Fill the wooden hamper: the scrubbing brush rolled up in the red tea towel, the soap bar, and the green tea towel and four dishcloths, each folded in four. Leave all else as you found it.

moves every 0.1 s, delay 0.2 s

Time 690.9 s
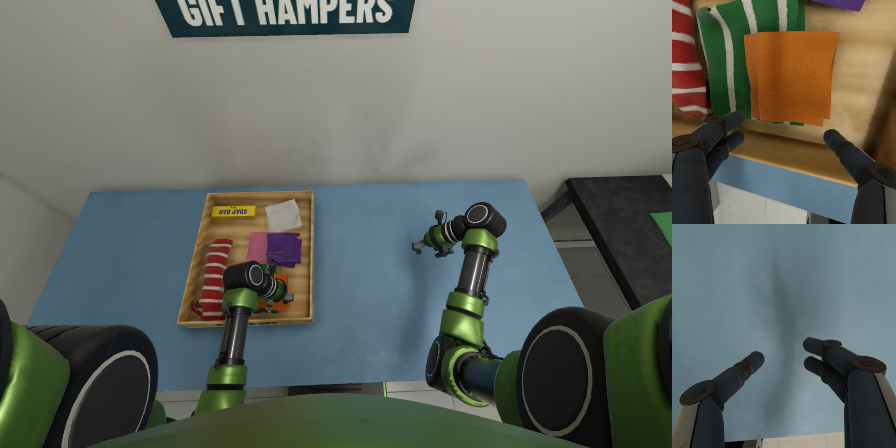C560 R573702341500600509600500500041t500470646i512529647m488529647e560653256 L447720307476597502597524501085t500552645i512450647m488449647e445651220 E500560

L500479505503501495500
L500479506502501495500t500501500m500499500
L499479507502500494500
L499478508503500494500
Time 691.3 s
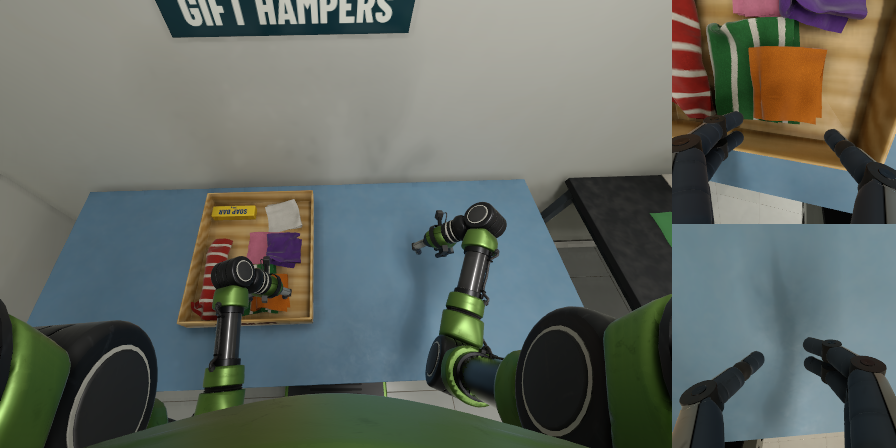C560 R573702341500600509600500500041t500470646i512529647m488529647e560653256 L448713309483598506599517501086t500552645i512449647m488449647e447651219 E500560

L499478509503500494500
L500478509503501494500t500501500i500498500m500499500
L500478510503501494500
L499477511503500495500m500499500
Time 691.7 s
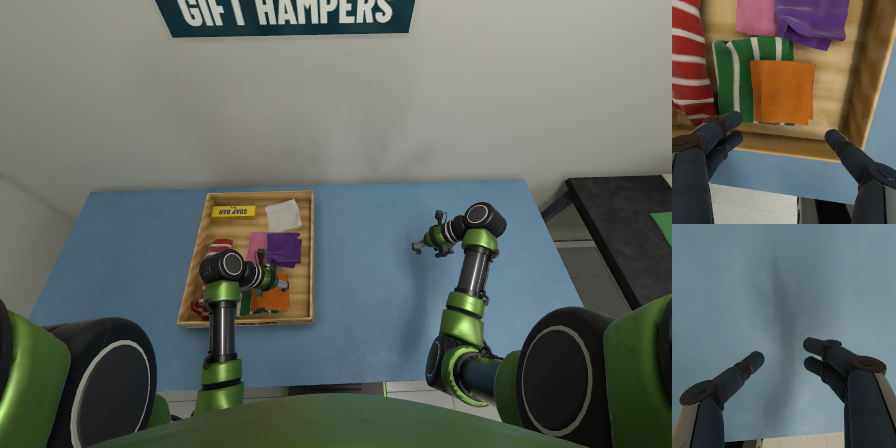C560 R573702341500600509600500500041t500470646i512529647m488529647e560653256 L448705312490599510600509502087t500553645i512449647m488448647e449651221 E500560

L499477512503500495500
L499478511502500495500
L500484507501500496500
hold
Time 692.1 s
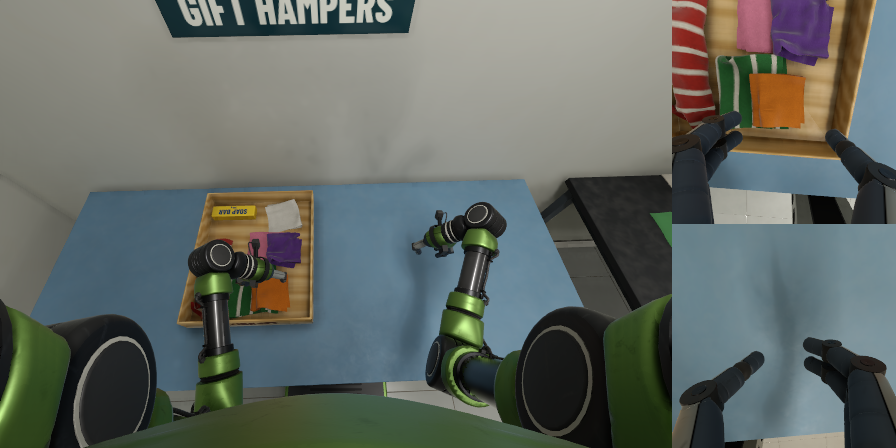C560 R573702341500600509600500500041t500470646i512529647m488529647e560653256 L448697317497599513600503501089t500554645i512447647m488448647e449652225 E500560

L500498500
hold
hold
Rt500496500i500504500m500504500 L510500497t500502500i500498500m500498500
L521500494t500504500i500496500m500496500
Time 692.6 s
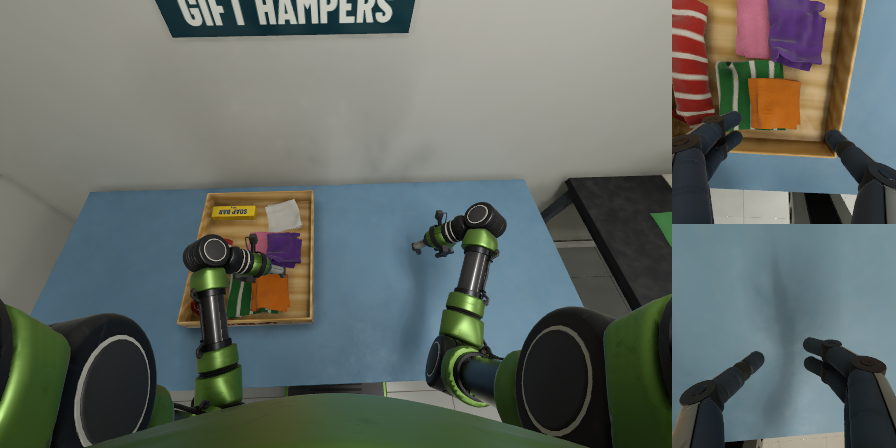C560 R573702341500600509600500500041t500470646i512529647m488529647e560653256 L448694318500599514600500501089t500554645i512447647m488448647e449652227 E500560

Rt500494500i500507500m500506500 L528499492t500503500
Rt500497500i500503500m500503500 L529499491t500503500i500497500m500496500
Rt500493500i500507500m500507500 L529500491499500500500t500502500
Rt500496500i500503500m500504500 L529500492t500503500i500497500m500497500
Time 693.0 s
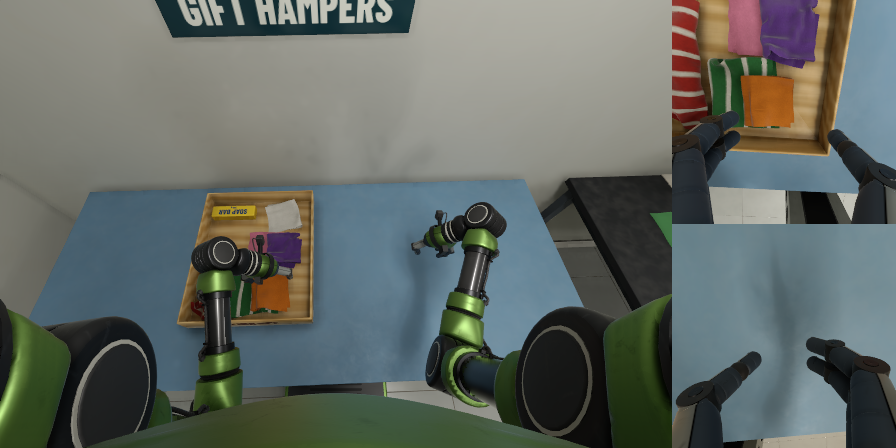C560 R573702341500600509600500500049t500466646i512533647m488532647e560653256 L454694317500599513600500501095t500557645i512444647m488445647e448652225 E500560

Rt500493500i500508500m500508500 L529500493499500499500
Rt500497500i500504500m500504500 L529499492t500504500i500496500m500497500
Rt500493500i500508500m500508500 L529499492
Rt500496500i500504500m500504500 L529499492t500503500i500497500m500496500
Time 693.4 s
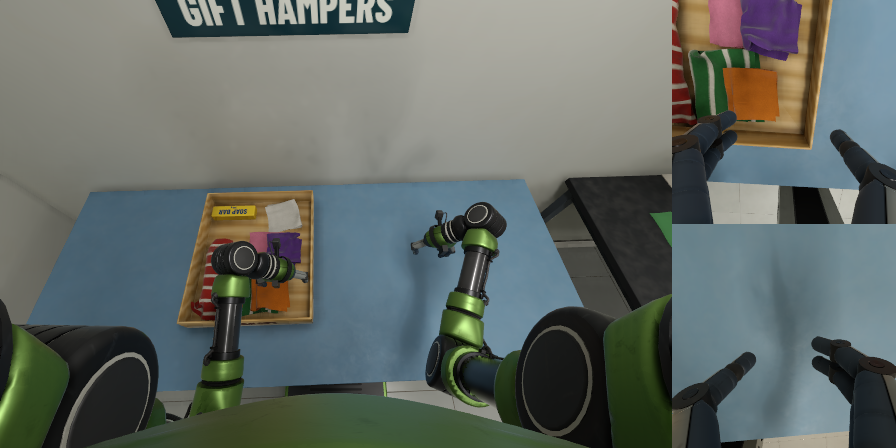C560 R573702341500600509600500500061t500460646i512538647m488538647e560653256 L464694315499599512600501502101t500559646i512442647m488441647e444651222 E500560

Rt500492500i500508500m500508500 L529500492499500499500t500502500i500498499
Rt500496500i500504500m500504500 L529500492t500503500i500497499m500497499
Rt500492500i500508500m500508500 L529500492
Rt500496500i500504500m500504500 L529499492499501500500t500503500i500496500m500497500
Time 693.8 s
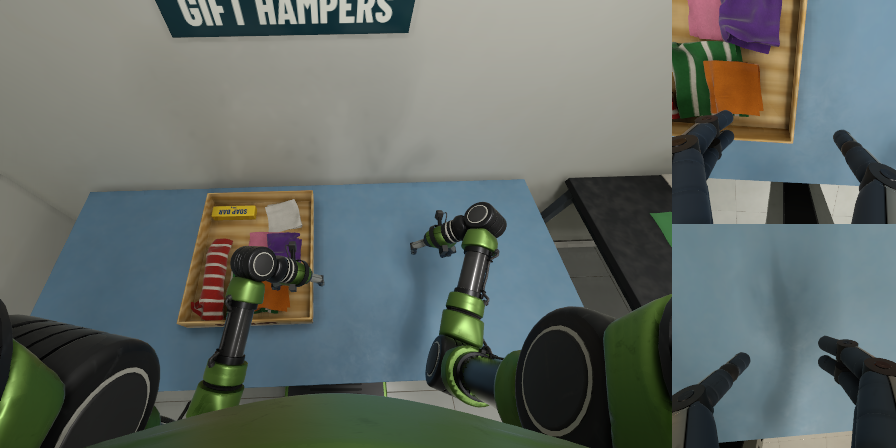C560 R573702341500600509600500500075t500454646i512545647m488545647e560653256 L475694312500599512600500502108t500563646i512438647m488438647e440651222 E500560

Rt500492500i500508500m500508500 L529499492
Rt500495500i500505500m500505500 L529499492t500503500i500497500m500497500
Rt500492500i500508500m500508500 L529500492499500499500
Rm500505499 L529500492t500503500i500497500m500497500
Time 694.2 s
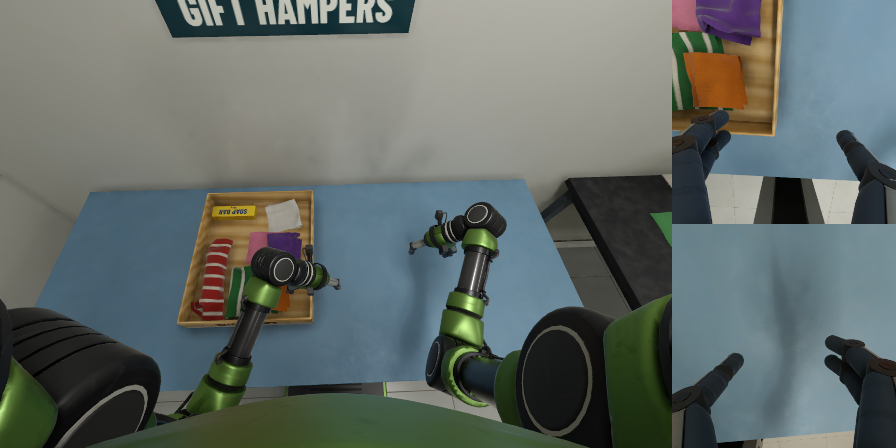C560 R573702341500600509600500500089t500446646i512552647m488553647e560653256 L486694309499599510600501501115t500567645i512434647m488434647e437651224 E500560

Rt500493499i500507499m500507499 L529499492i500498500
L529499492t500503500i500497500m500497500
Rt500494500i500507500m500507500 L529499492499500499500
Rt500497500i500504500m500504500 L529500492t500503500i500497500m500497500
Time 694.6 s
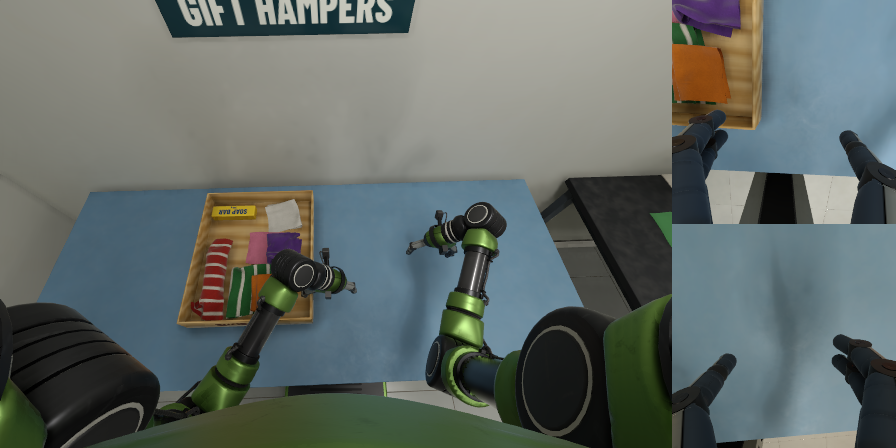C560 R573702341500600509600500500105t500438646i512560647m488560647e560653256 L497694307500600509600500501122t500570645i512431646m488431647e435652228 E500560

Rt500494500i500506500m500506500 L529500492
Rt500496500i500503500m500503500 L529499492499500500500t500502500i500498500m500497500
Rt500493500i500507500m500507500 L529499492
Rm500505500 L527500492t500501500
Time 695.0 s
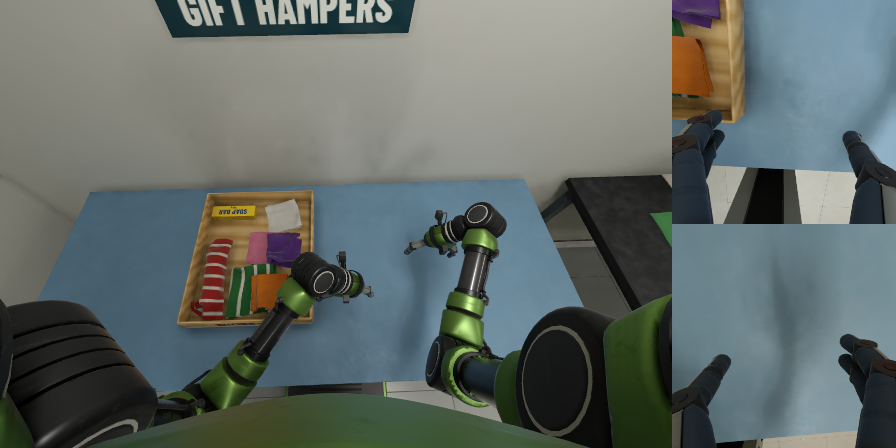C560 R573702341500600509600500500118t500432645i512567647m488567647e560653256 L507694304500600508600500501126t500574645i512427646m488428646e436653233 E500560

Ri500503500m500503500 L519499494499500499500
hold
hold
hold
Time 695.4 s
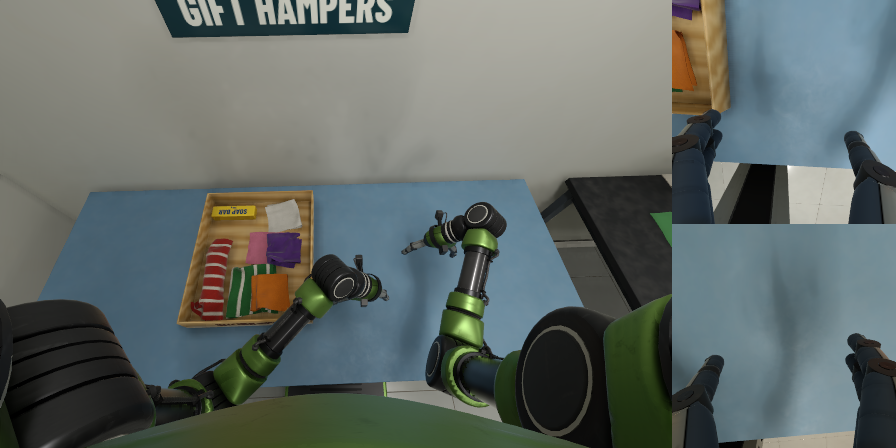C560 R573702341500600509600500500126t500425645i512574646m488574646e559653256 L517694302499600507600500501126t500575645i512426646m488426646e438654238 E500560

hold
hold
hold
L499500499
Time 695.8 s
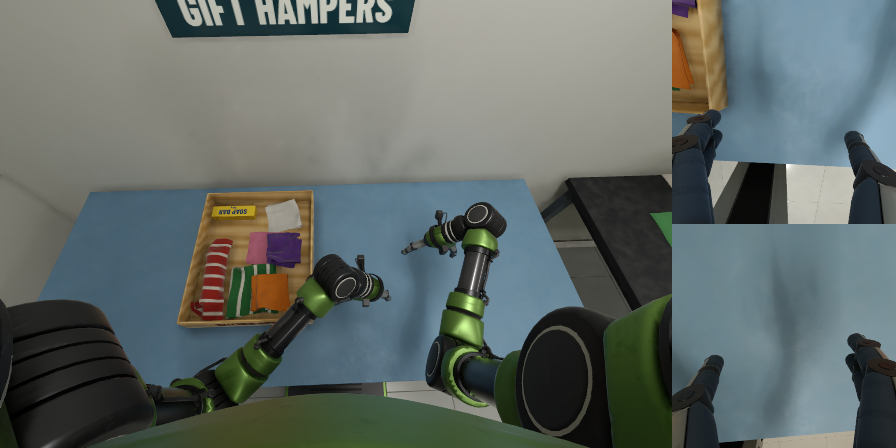C560 R573702341500600509600500500126t500425645i512574646m488574646e560653256 L518694302500600507600500501126t500575645i512426646m488426646e439654239 E500560

hold
hold
hold
L499499499
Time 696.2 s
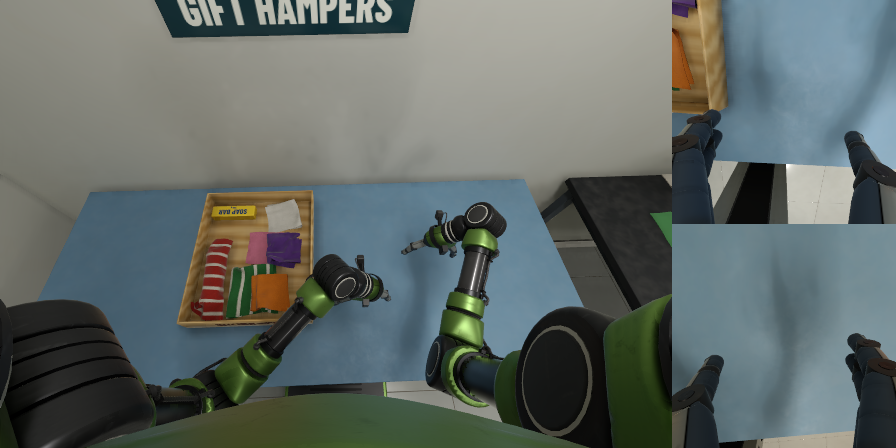C560 R573702341500600509600500500126t500425645i512574646m488574646e559653256 L518694302500600507600500501126t500575645i512426646m488426646e439654239 E500560

hold
hold
hold
hold
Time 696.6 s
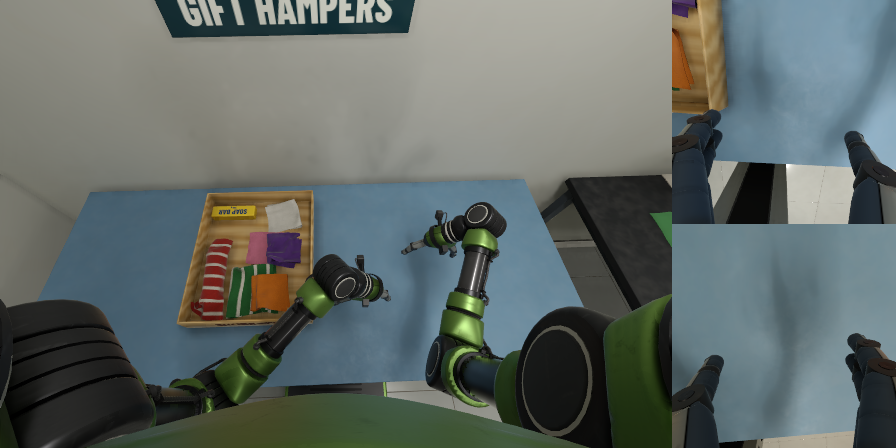C560 R573702341500600509600500500126t500425645i512574646m488574646e560653256 L518694302500600507600500501126t500575645i512426646m488426646e439654239 E500560

done
